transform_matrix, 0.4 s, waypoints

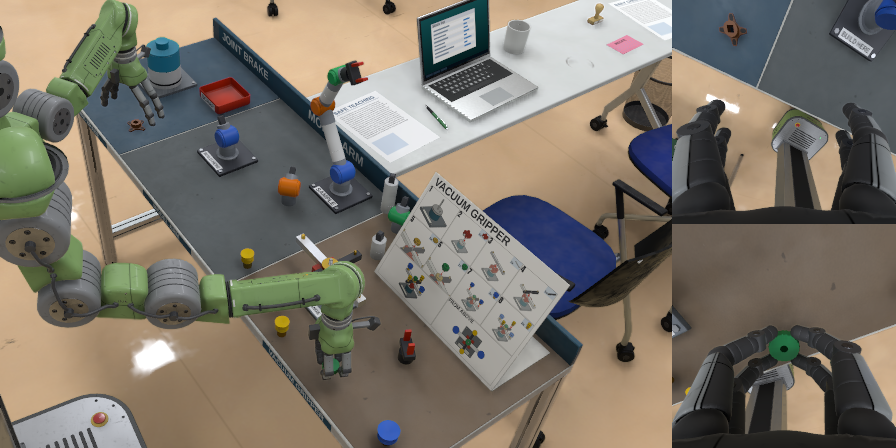R 560 -354 47, 0 0 -100, -29 -96 0, 13, tips 19 -14 146, 18 15 145, -18 15 145, -18 -16 146. L 440 475 186, 3 0 -100, 53 -85 1, 126, tips 18 74 147, 18 -74 147, -18 -74 147, -18 74 147. Base. Camera -2 -1156 1400, 40 60 -70, 87 -50 7
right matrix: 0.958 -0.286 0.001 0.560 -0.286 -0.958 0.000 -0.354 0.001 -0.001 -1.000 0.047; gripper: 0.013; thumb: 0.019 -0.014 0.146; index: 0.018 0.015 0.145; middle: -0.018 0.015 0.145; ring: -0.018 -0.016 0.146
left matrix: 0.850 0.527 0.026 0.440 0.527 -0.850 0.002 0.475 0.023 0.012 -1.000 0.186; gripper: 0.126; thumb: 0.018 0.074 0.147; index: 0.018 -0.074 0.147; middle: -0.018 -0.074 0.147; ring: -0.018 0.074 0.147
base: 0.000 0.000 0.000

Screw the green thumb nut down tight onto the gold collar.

right matrix: 0.987 0.159 -0.003 0.615 0.159 -0.987 -0.006 -0.253 -0.004 0.005 -1.000 0.132; gripper: 0.000; thumb: 0.018 -0.008 0.143; index: 0.018 0.005 0.142; middle: -0.018 0.006 0.142; ring: -0.018 -0.004 0.142
left matrix: 0.850 0.527 0.026 0.440 0.527 -0.850 0.001 0.475 0.022 0.012 -1.000 0.186
